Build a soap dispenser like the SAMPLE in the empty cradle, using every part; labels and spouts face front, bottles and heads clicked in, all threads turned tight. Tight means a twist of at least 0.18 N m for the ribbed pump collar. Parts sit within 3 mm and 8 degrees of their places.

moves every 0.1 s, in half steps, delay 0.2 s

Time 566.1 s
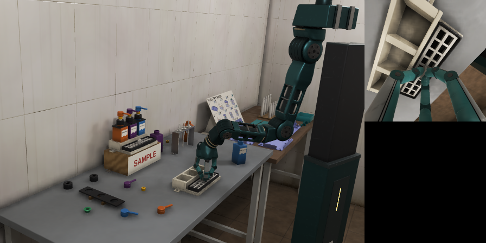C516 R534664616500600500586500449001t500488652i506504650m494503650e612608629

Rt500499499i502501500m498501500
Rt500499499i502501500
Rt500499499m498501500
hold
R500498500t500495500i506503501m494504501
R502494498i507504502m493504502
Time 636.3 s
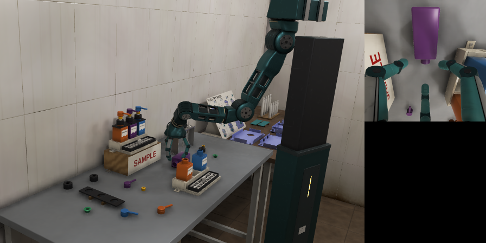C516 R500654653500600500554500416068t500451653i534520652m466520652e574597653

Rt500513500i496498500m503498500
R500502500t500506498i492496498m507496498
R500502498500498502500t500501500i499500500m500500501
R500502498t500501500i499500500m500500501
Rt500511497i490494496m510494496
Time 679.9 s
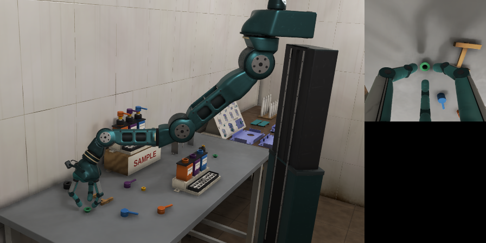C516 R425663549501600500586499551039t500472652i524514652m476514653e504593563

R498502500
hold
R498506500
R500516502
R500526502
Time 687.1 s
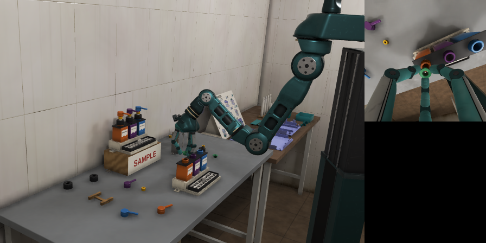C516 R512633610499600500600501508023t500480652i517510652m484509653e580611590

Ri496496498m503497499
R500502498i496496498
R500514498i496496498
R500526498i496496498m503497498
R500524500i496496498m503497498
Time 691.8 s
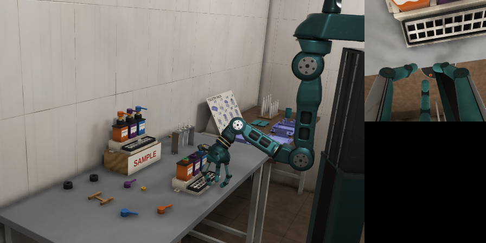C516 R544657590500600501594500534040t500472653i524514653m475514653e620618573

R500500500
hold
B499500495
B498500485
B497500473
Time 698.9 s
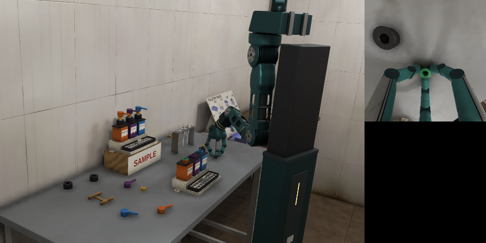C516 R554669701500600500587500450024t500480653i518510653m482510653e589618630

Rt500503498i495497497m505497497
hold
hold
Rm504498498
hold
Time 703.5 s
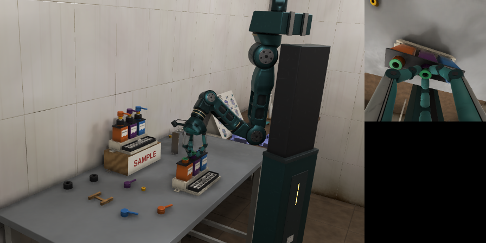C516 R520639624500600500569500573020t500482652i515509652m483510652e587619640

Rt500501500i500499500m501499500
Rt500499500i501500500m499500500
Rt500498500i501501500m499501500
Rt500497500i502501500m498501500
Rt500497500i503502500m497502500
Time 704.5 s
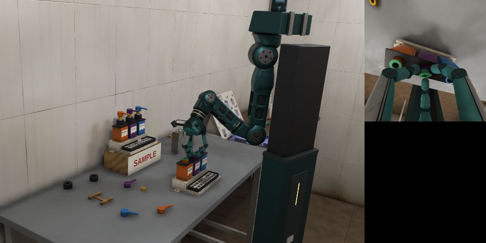C516 R520640624500600500569500573031t500476652i521512652m479512652e587619640

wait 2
R500498500t500503500i498499500m502499500
Rt500502499i498499499
Rt500506498i493496497m506496498
Rt500502500i498499500m503499500
Rt500503499i496498499m504498499
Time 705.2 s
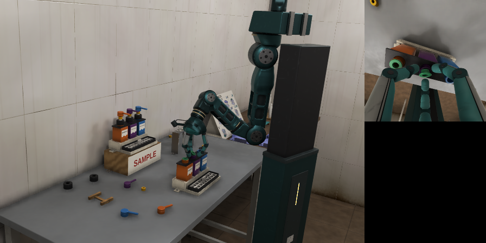C516 R520640624500600500569500573032t500476652i521512652m478512652e587619640

Rt500499501i501501502m499500501
R502500500t500502499i498499499m502499499
R506500500t500505498i493496497m507496497
R510500498t500499501i501500501m499501501
R510500498
R508500498t500493502i507504502m493504502
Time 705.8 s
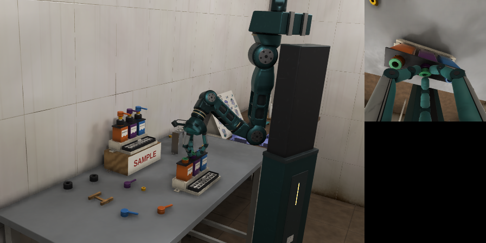C516 R521639624500600500569500573019t500481651i515509650m485509650e587619640

R498500500t500493501i508504501m495503501
R488500501t500493500i505503500m496502500
Rt500498500i502501500
R496500502t500501500
Rt500502500
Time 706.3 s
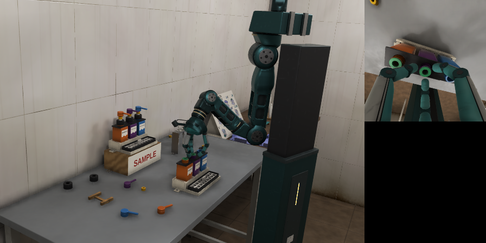C516 R520639624500600500569500573037t500472653i524514653m478513652e587619640

hold
R500500500
hold
R498498500
R500482500
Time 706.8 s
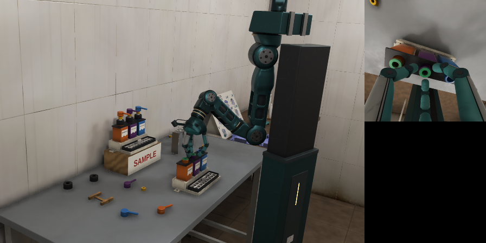C516 R520639624500600500569500573037t500473653i523513653m477513652e587619640

R498458500t500502500i498499500m502499500
R488426497498502502500t500506498i494496498m506497498
R472398493496502506500t500502500i498499500m501499500
R441384481489504515500t500506498i493496498m506496498
R415380468481504525500t500498501i501501501m499501501
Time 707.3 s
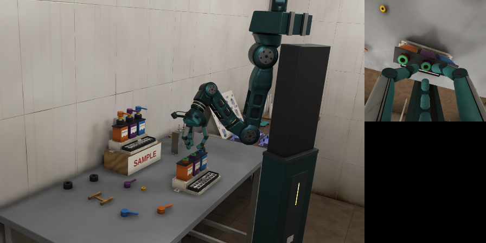C516 R519628624498600499569502572030t500477652i520512652m480512652e580618639

R418376456477492529500
R440382451475476527500t500497501
R466416458483456519500
R481456469491440512500
R469484476500432510500
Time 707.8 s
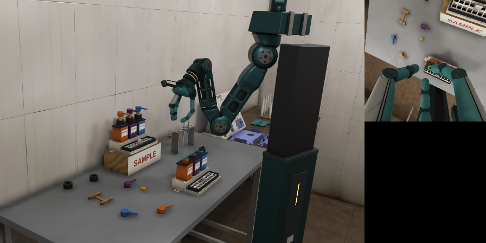C516 R500596613478595480558529576031t500476653i520512652m480512652e548609638

R449494479501432512500
R433494477499436516500
R423492472497440520500
R416490466497446524500
R408488463497450530500
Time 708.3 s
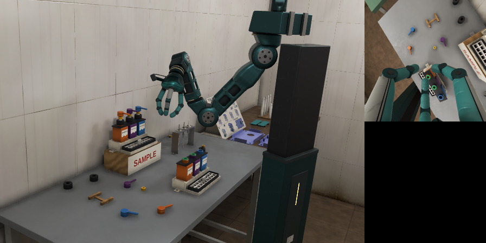C516 R488592606483593467501533594031t500476653i521512653m480512652e534601641

R396492465500456536500
R381498468508460544500
R367508485521464557500
R356516505537466570500
R365520527551466571500
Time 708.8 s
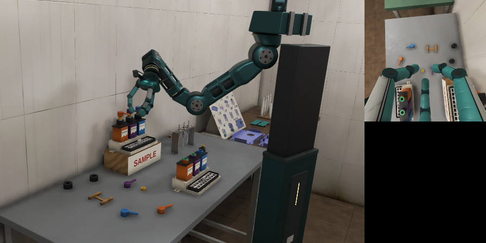C516 R459590597470587460452522585031t500476653i521512653m480512652e520588638

R384520546561462567500
R405518559569456557500
R425514564576452548500
R445510569578448538500
R460510572581446526500
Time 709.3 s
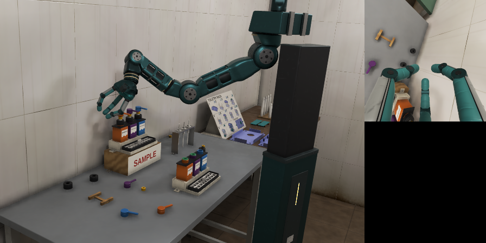C516 R427595608434573481431451553031t500476653i521512653m480512652e512575633

R476506583581444514500
R491502596582442506500
R510500617582444494500
R528498633583448484500
R549494645579454472500
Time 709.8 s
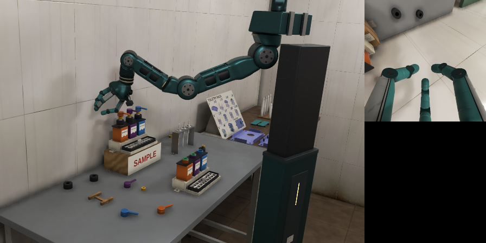C516 R419597629429570494435431468031t500476653i521512653m480512652e509570632

R569494648574462462500
R585494644560468453500
R595496637547474448500
R604498627532478450500
R606506617518478451500
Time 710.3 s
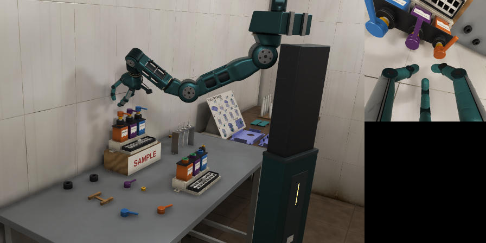C516 R437596667453587517447488416031t500476653i521512653m480512652e511575640

R601512603504478456500
R596516591492476460500
R586518578484472465500
R578518574479468471500
R566516579481460477500
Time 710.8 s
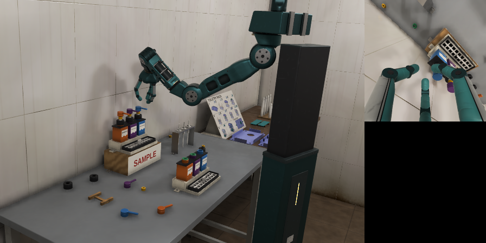C516 R464599694487598515470510405031t500476653i521512653m480512652e517582654

R552512591485450485500
R535512602492444492500
R521522603498446498500
R510554577500460500500
R504588542500478500500
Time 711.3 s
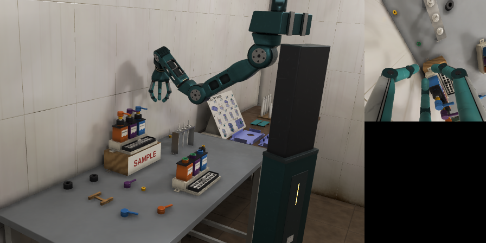C516 R478603717501600500513500401031t500476653i521512653m480512652e525584672

R501614514502490502500
R500626502
R500630496
R500630498
R500628498
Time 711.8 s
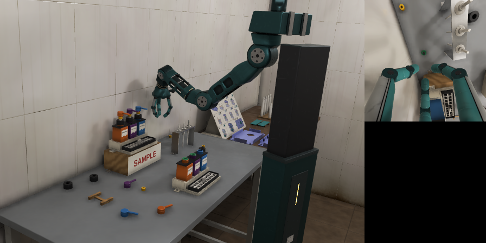C516 R479629726500600500529499404031t500476653i521512653m480512652e535592675

R500620498
R498592498
R498558496
R498528498
hold
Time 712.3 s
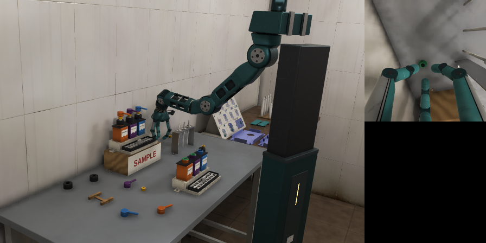C516 R479658726500600500528499404031t500476653i521512653m480512652e539596672

hold
hold
R502504498
R504512500
R504524500
R502534500
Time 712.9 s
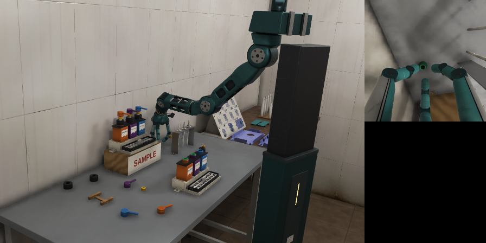C516 R479661726500600500528500404031t500476653i521512653m480512652e539597672

R500534500
R498528500
R500516500
R500506500
hold
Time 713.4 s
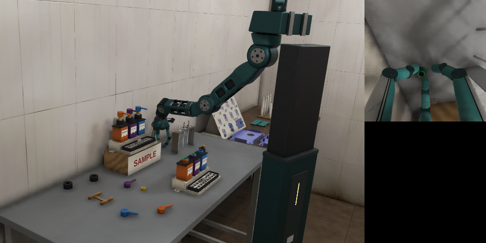C516 R480669726500600500528500404031t500476653i521512653m480512652e538596672

Rt500503500i497498500m502499500
Rt500505500i495497500m504498500
Rt500505500
Rt500505500i495497500m504498500
Rt500501499i498499499m501499499
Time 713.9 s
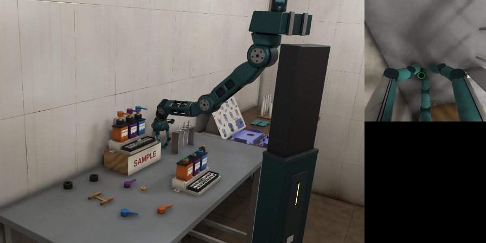C516 R480669726500600500528500404025t500479653i518510653m482511652e538595673

Rt500502499i497498499m503498499
Rt500503499i497498499
hold
hold
Rt500501500m503498499
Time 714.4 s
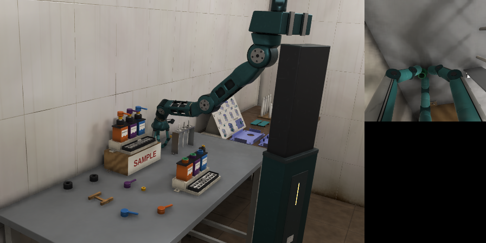C516 R480669726500600500528500404018t500482652i513507652m483510652e538595673

hold
hold
R506486504500502500500
R511468513500506500500
R529448531500514500500
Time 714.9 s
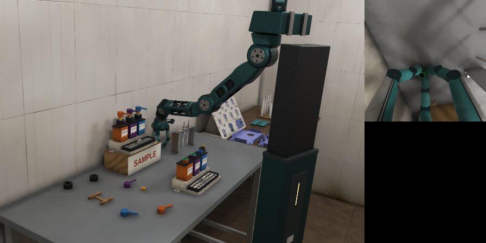C516 R480669726500600500528500404017t500482653i512507652m484509653e538595673

R546434550500524500500
R559428563498530500500
R565426569498532498500
R565426571500534498500
R565428569500534498500
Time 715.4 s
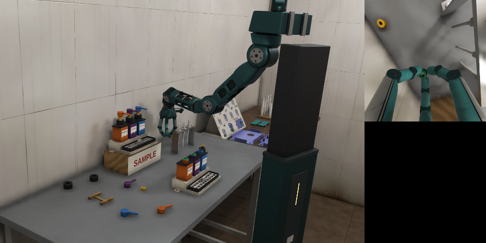C516 R490653737499600500509500400017t500482653i512507652m484509653e542597676

R565436561500540498500
R570450551500548498500
R572474536500562500500
R575494522500574500500
R577504514500582498500
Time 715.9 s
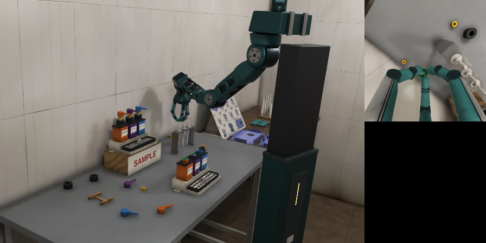C516 R509637753500600500471500404017t500482653i512507652m484509653e545592686

R576506510500584498500
R576508508500586498500
R572510508500586498500
R562516501498584500500
R552522499500582500500
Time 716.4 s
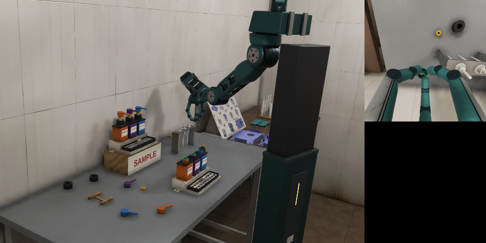C516 R529638756500600501412500452017t500482653i512507652m484509653e550590692

R539528512508578504500
R529532527515572511500
R527534529517572515500
R529536525515576517500
R531536520511582519500
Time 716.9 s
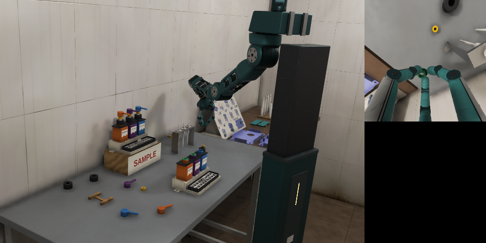C516 R541645760496600509403494522017t500482653i512507652m484509653e555585700

R533534516509586520500
R538532510507592520500
R538532502505594520500
R534524498505594520500
R530516493503596522500
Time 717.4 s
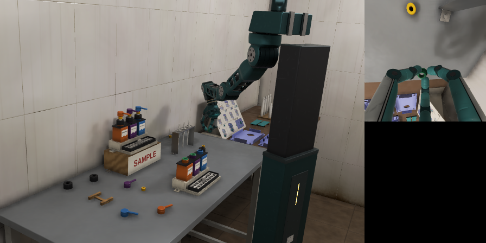C516 R549655765492597523450476583017t500482653i512507652m484509653e564585704

R527508483501596524500
R525504471497596526500
R526502455489592523500
R529500441481588521500
R534500428477582517500
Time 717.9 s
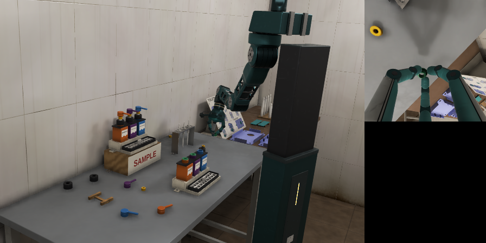C516 R557658760496596529538475589017t500482653i512507652m484509653e576597696

R538500418473576513500
R541502408472570507500
R543504406472568503500
R538506418480570501500
R533508434488576499500
